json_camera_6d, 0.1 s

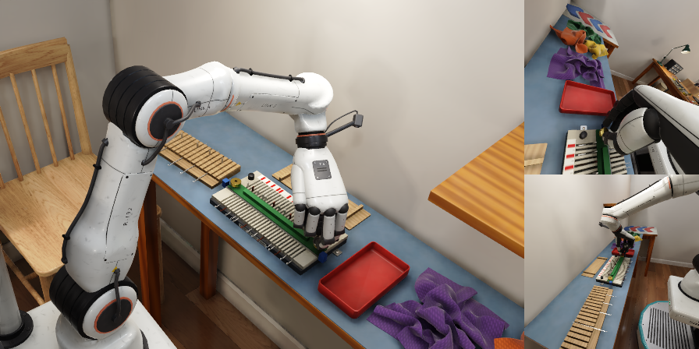R 127 126 1246, -7 77 63, 23 63 -74, 9, tips 21 52 177, 34 82 178, 9 82 178, -14 57 94, -30 56 85. Base. Camera 936, 8 -78 -62
{"arm": {"position": [0.127, 0.126, 1.246], "rotation": [0.970, -0.095, 0.225, 0.233, 0.626, -0.744], "gripper": 0.009, "thumb": [0.021, 0.052, 0.177], "index": [0.034, 0.082, 0.178], "middle": [0.009, 0.082, 0.178], "ring": [-0.014, 0.057, 0.094], "little": [-0.030, 0.056, 0.085]}, "base": [0.000, 0.000, 0.000]}

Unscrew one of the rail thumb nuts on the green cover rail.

{"arm": {"position": [0.128, 0.127, 1.247], "rotation": [0.960, 0.231, -0.157, -0.266, 0.581, -0.769], "gripper": 0.009, "thumb": [0.022, 0.051, 0.177], "index": [0.034, 0.081, 0.178], "middle": [0.009, 0.082, 0.178], "ring": [-0.014, 0.057, 0.094], "little": [-0.031, 0.056, 0.084]}, "base": [0.000, 0.000, 0.000]}
